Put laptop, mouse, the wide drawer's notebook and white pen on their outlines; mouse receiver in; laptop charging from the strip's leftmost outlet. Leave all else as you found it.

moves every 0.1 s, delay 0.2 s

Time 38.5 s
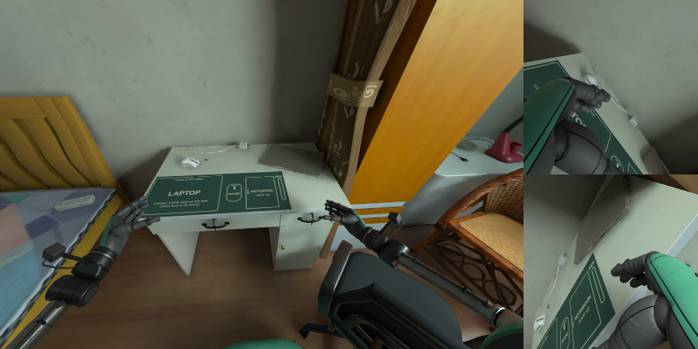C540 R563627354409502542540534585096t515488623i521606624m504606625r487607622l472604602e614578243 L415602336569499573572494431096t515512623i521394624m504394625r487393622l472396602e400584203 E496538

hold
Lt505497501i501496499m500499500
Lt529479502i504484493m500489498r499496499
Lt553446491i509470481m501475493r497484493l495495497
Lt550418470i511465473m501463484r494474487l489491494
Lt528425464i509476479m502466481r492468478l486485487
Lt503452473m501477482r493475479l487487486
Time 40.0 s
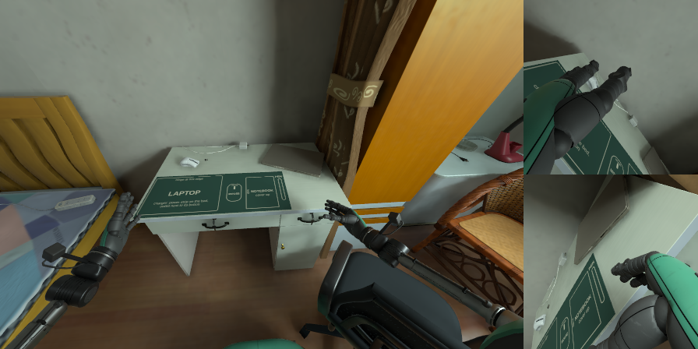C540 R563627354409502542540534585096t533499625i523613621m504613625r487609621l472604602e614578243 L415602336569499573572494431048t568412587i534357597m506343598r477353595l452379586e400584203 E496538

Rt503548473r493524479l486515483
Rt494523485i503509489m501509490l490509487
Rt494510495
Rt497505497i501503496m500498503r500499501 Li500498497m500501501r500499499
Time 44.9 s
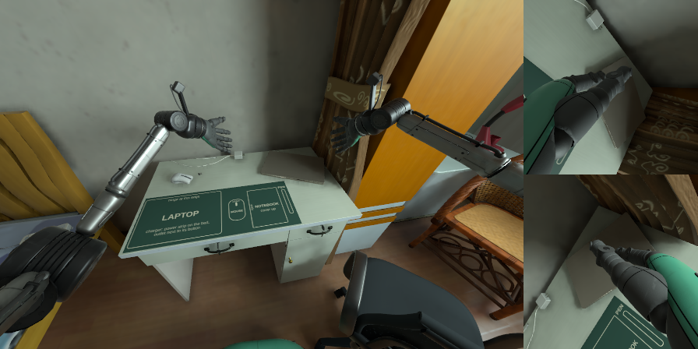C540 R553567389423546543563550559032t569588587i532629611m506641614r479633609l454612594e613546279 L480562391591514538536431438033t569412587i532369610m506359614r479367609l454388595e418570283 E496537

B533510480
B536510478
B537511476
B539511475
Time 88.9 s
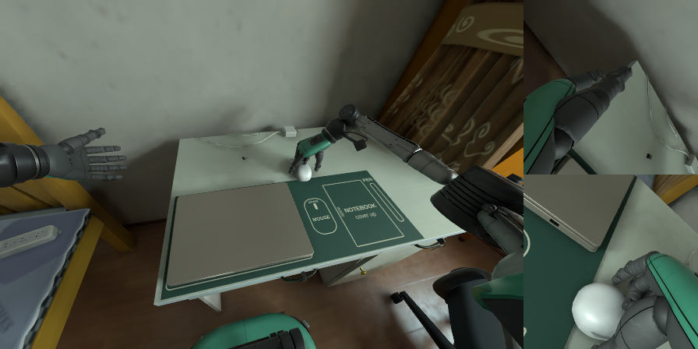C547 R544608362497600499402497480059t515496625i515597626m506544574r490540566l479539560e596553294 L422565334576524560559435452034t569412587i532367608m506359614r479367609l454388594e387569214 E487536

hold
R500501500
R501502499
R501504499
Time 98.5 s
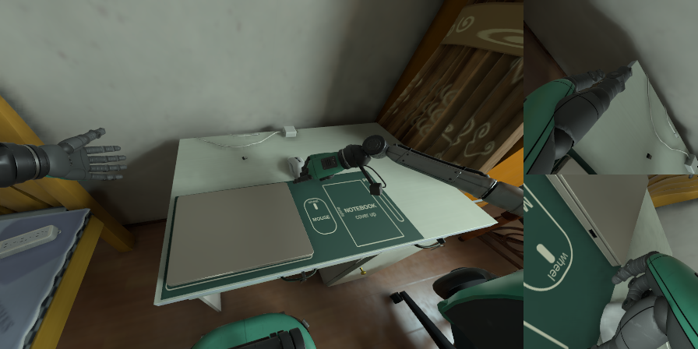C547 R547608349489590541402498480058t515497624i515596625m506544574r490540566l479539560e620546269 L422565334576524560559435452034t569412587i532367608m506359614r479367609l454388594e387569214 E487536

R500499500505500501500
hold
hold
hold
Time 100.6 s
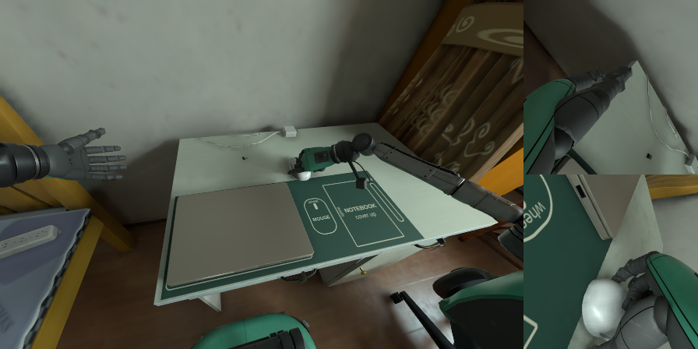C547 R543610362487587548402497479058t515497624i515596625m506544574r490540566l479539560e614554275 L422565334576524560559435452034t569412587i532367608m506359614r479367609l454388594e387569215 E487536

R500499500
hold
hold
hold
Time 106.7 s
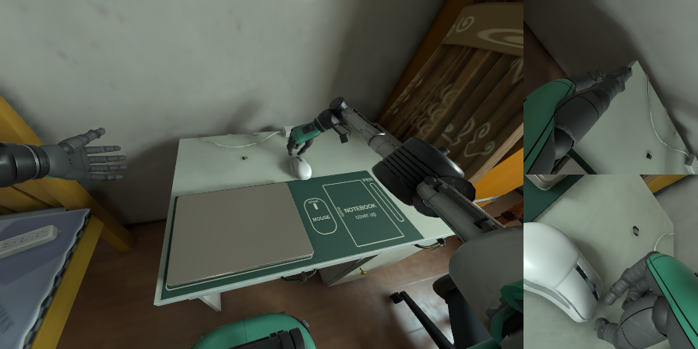C547 R540609386492598517402496478009t515530624i516564625m507544574r490540566l478539560e572550306 L422565334576524560559435452034t569412587i532367608m506359614r479367609l454388594e387569214 E487536

R501499498
R501500496
R501500494
R502500494
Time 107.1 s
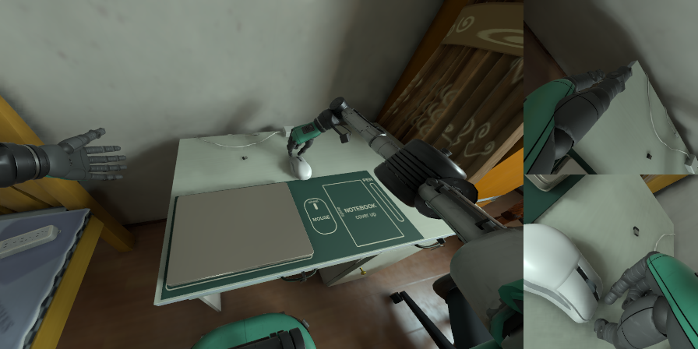C547 R540609385492598518402496478009t515529624i515564625m507544574r490540566l478539560e574551305 L422565334576524560559435452034t569412587i532367608m506359614r479367609l454388594e387569214 E487536

R501499494
R501500494
R501499494
R501499494
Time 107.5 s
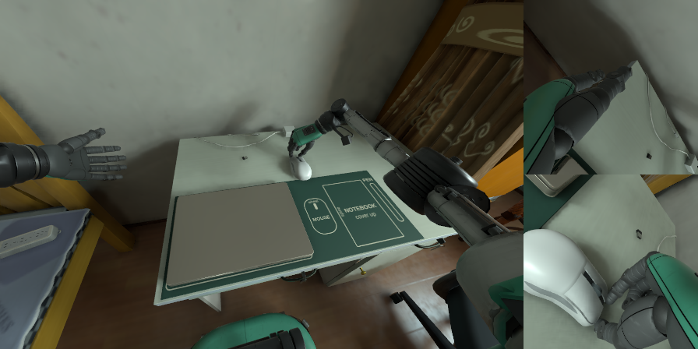C547 R541609383492598518402496478009t515529624i515564625m507544574r490540566l478539560e579553302 L422565334576524560559435452034t569412587i532367608m506359614r479367609l454388594e387569214 E487536

R501499495
R501500494e510499496
R500499500500500500500e500500500
R501500501e495501502
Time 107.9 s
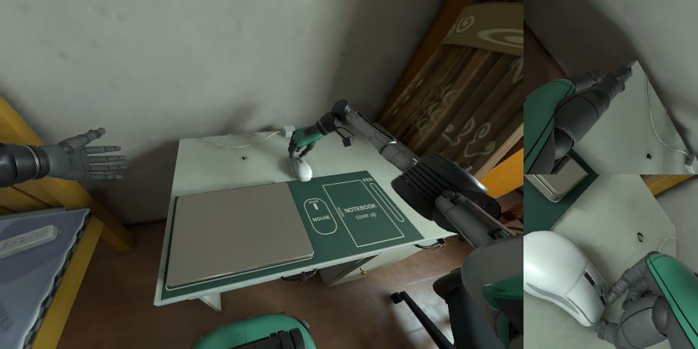C547 R541609381492598518402496478010t513530624i515565625m507544574r490540566l478539560e583554301 L422565334576524560559435452034t569412587i532367608m506359614r479367609l454388594e387569214 E487536

Rt502500500
hold
hold
hold
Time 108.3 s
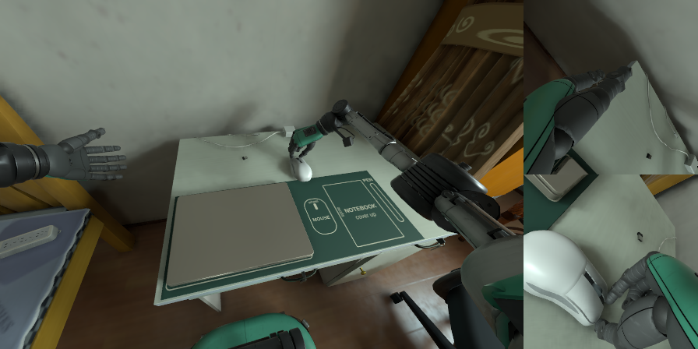C547 R541609382492598518402496478009t514530624i515565625m507544574r490540566l478539560e582554301 L422565334576524560559435452034t569412587i532367608m506359614r479367609l454388594e387569214 E487536

R500500502t502498500i500501500
R499500503t502491500i500507500
R499500503499500500500t501484500i500514500
R500499502498500500500t500482500i500517500
R500499501497500500500t499483500i500517500
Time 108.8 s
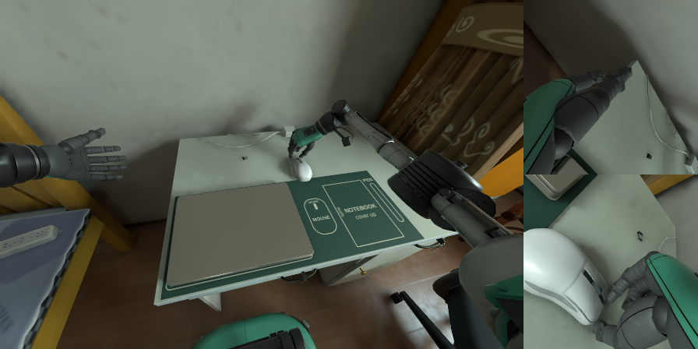C547 R541609383492598517402496478021t516522624i515571625m507544574r490540566l478539560e579553302 L422565334576524560559435452034t569412587i532367608m506359614r479367609l454388594e387569214 E487536

R499499500497499499500t499485500i500515500
R499499501498499499500
R499499501498500499500t500495500
R500500501498500500500
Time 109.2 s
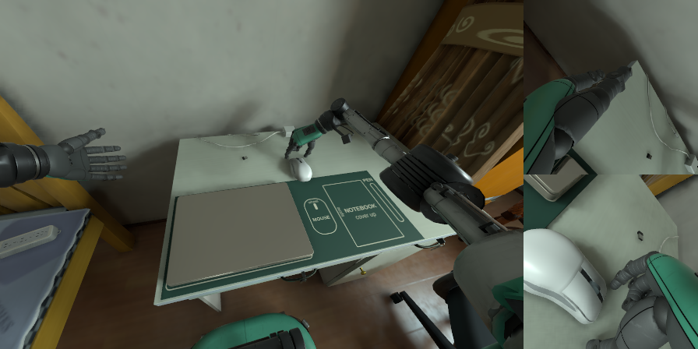C547 R540609383492599513403496478050t515503624i515591626m506544574r490540566l478539560e575551304 L422565334576524560559435452034t569412587i532367608m506359614r479367609l454388594e387569214 E487536

R500499501498500500500
R500500500498500499500
R500499500497500499500
hold
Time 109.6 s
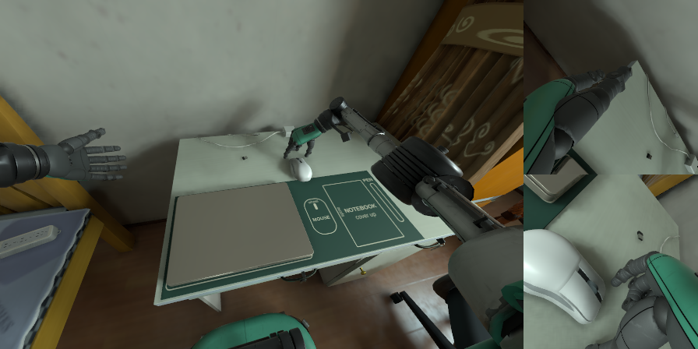C547 R540609383493599510403495478052t515501624i515592625m506544574r490540566l478539560e570549306 L422565334576524560559435452034t569412587i532367608m506359614r479367609l454388594e387569214 E487536

hold
hold
hold
hold
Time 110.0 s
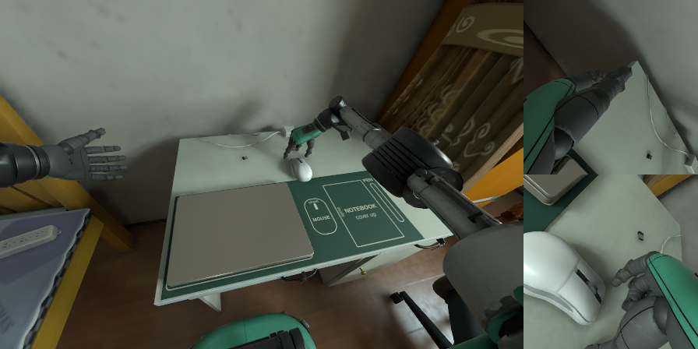C547 R540609383493599508403495478052t515501624i515592625m506544574r490540566l478539560e566546308 L422565334576524560559435452034t569412587i532367608m506359614r479367609l454388594e387569214 E487536

R501500494
R503500487
R506501481
R505500482
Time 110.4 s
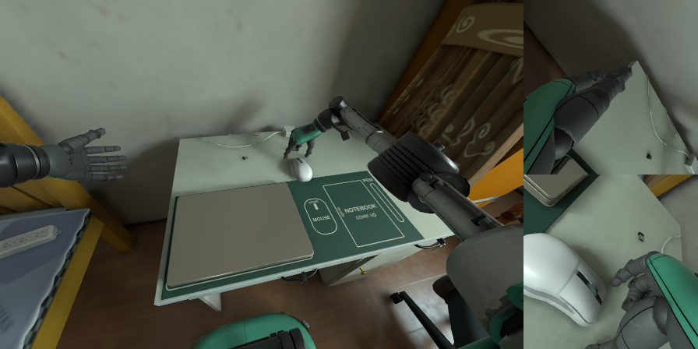C547 R541609381494599508403496478052t515501624i515592625m506544574r490540566l478539560e575551304 L422565334576524560559435452034t569412587i532367608m506359614r479367609l454388594e388569214 E487536

R502500487
hold
hold
hold
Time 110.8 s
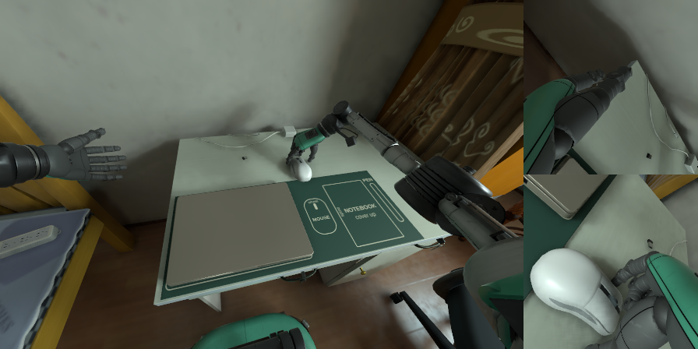C547 R542609376494599509403496478052t515501624i515592625m506544574r490540566l478539560e584555300 L422565334576524560559435452034t569412587i532367608m506359614r479367609l454388594e387569215 E487536

hold
R500501500
R500503500
R500504500
R500500500
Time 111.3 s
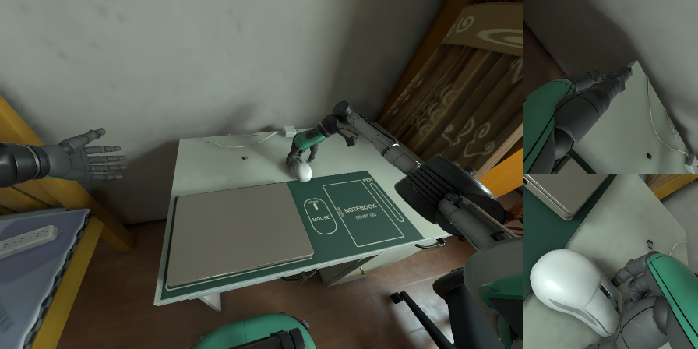C547 R542610376493599508403495478052t515501624i515592625m506544574r490540566l478539560e583555300 L422565334576524560559435452034t569412587i532367608m506359614r479367609l454388594e387569215 E487536

hold
Rt500501500
hold
hold
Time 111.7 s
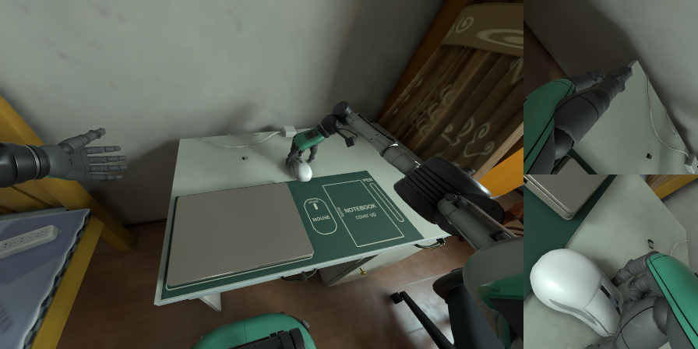C547 R542610376494599508403496478052t515501624i515592625m506544574r490540566l478539560e583555300 L422565334576524560559435452034t569412587i532367608m506359614r479367609l454388594e387569214 E487536

hold
Rt500503500i500498500
Rt500505500i500495500
Rt500506500
Rt500506500i500495500
Rt500506500i500495500
Rt500505500i500495500
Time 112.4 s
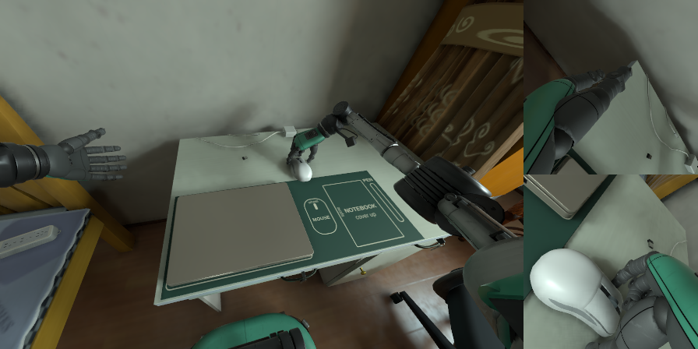C547 R542610376494599509403496478046t515505624i515588625m506544574r490540566l478539560e583555300 L422565334576524560559435452034t569412587i532367608m506359614r479367609l454388594e387569215 E487536

Rt500505500i500495500
Rt500505500i500495500
Ri500495500
Rt500504500r500500499l501500499
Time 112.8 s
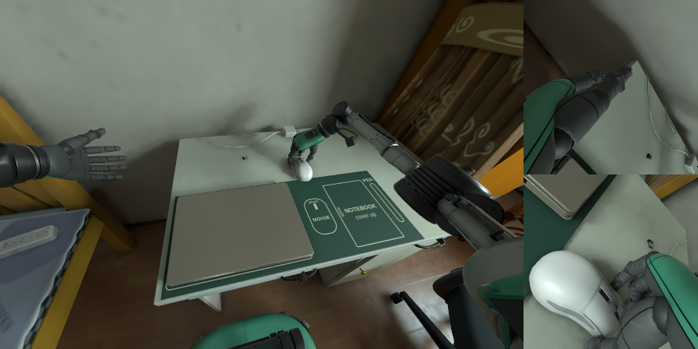C547 R542610376494599508403496478038t515510624i515582625m506544574r490540566l478539560e583555300 L422565334576524560559435452034t569412587i532367608m506359614r479367609l454388594e387569215 E487536

Rt502518499i502483498m500500497r500500497l501500498
R500501500t502531495i503471494l501500497
Rt503535492i504467491m500500497r500500497
R500502499t503536491i504465490m500500497r500500497l501500497
Rt503536491m500500497r500500497
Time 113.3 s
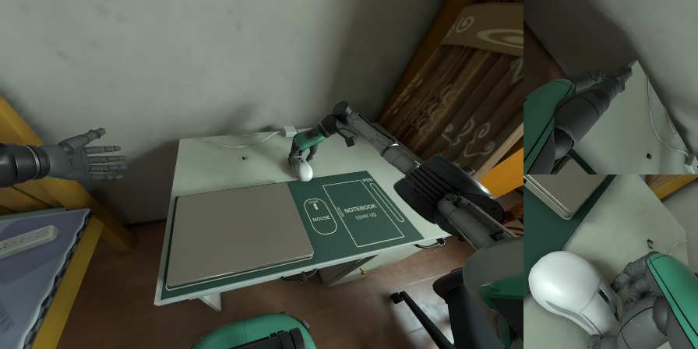C547 R542610376493599509403495478034t515512624i515579625m506544572r490540563l479539557e583555300 L422565334576524560559435452034t569412587i532367608m506359614r479367609l454388594e387569215 E487536

Rm500500497r500500497l500500498
Rm500500497r500500497l500500498
hold
Rm500500497r500501497l500501498
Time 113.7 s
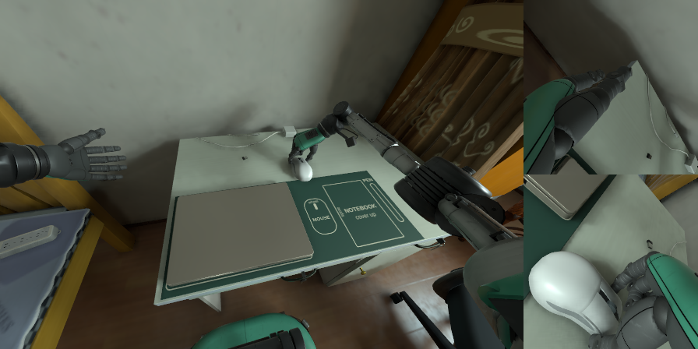C547 R542610376493599509403495478034t515513625i514579625m507544567r490540560l479539554e583555300 L422565334576524560559435452034t569412587i532367608m506359614r479367609l454388594e387569215 E487536

hold
R500501500502500500500m500500497l500501498
R500500499504500500500
R501499498505500501500m500501498r500501499l500501499
R501498498505500501500
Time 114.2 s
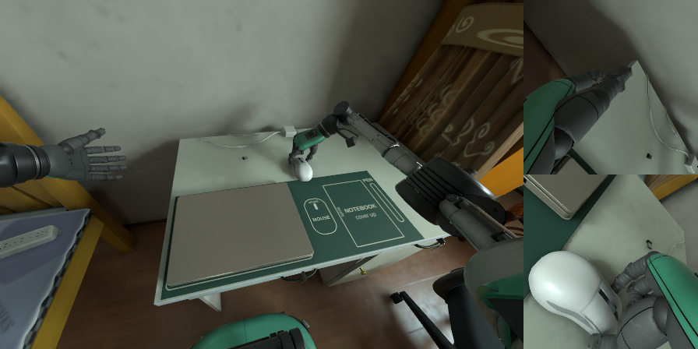C547 R542609376493599511403495478033t515513625i514579625m507544564r490541557l479540552e585556299 L422565334576524560559435452034t569412587i532367608m506359614r479367609l454388594e387569215 E487536

R501498497506499501500
R501497498506499501500t502534491r499501499
R501497498
hold
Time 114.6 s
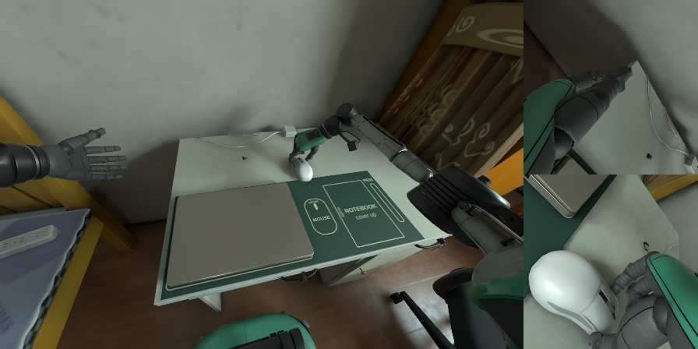C547 R542608375491598519403495477031t515515624i514578625m507545563r490542556l478541551e590557295 L422565334576524560559435452034t569412587i532367608m506359614r479367609l454388594e387569214 E487536

hold
Rt502534490i505467490r500501500
R501504499500500499500t502526493i504474493
R500503499499500499500t501510499i502490499
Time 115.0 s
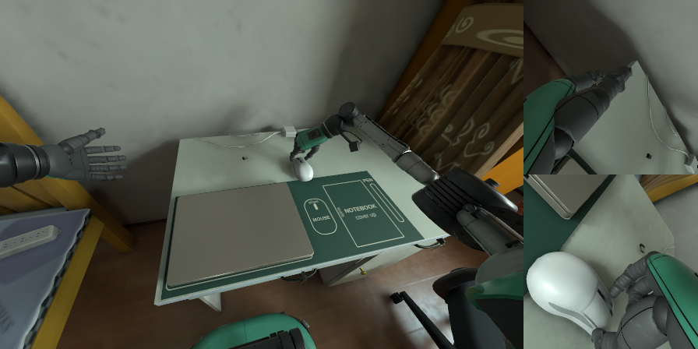C547 R542607376490597520403495477025t514519624i514574625m507545563r490542556l478541551e591557295 L422565335576524560559435452034t569412587i532367608m506359614r479367609l454388594e387569215 E487536

R500501500498500498500t501499500i500500499r500499500
R499498504497500498500t501498500i500501500
R498495507t501498500i500502500
R496491511t500497500i500503500
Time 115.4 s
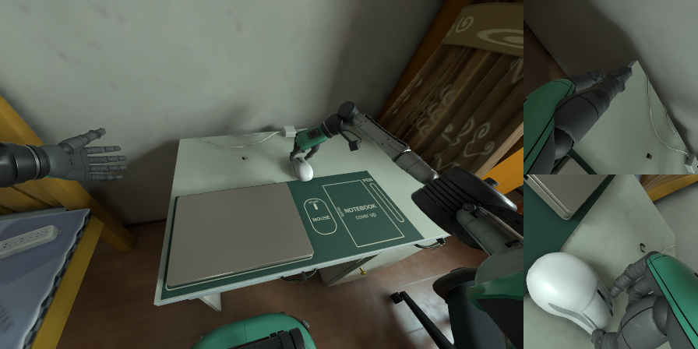C547 R542606376492598518403496478027t514518624i514575624m507545563r490542556l478541551e590556296 L422565334576524560559435452034t569412587i532367608m506359614r479367609l454388594e387569215 E487536

R497489512t500496500i500503500m500499504r500499502l500499501
R498492508i501502500m500499506r500499506l501498505
R499497503i501502501m500500507r500499506
Rm500500506l500499503
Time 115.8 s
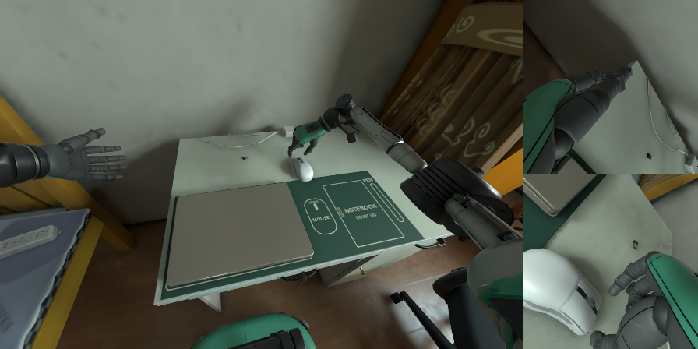C547 R541603380492598518403496478031t514514624i514578625m507544566r490541559l478540553e585554300 L422565334576524560559435452034t569412587i532367608m506359614r479367609l454388594e387569214 E487536

Rt501500501m500500505r500500502l500500502
Rr500500502l500500502
Rm500500502r500500502
R500500502t500505500i500495500r500500503l501500503
